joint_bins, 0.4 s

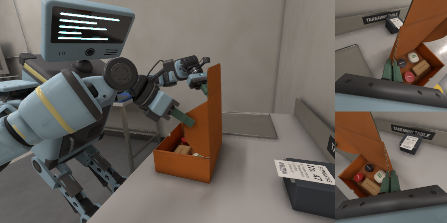R joints 117 43 -64 98 -102 64 11, 653 -144 210, 57 50 -65, 67 -74 3, 2. L joints 119 50 -69 100 -99 60 10, 647 181 203, 59 -49 -65, -65 -76 -2, 2. Torso joints 312. Base. Camera 794 -556 376, -42 86 -30, 91 41 -8

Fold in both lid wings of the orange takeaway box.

134 118 116 158 67 155 226 1 136 119 116 161 63 155 232 0 128 128 128 128
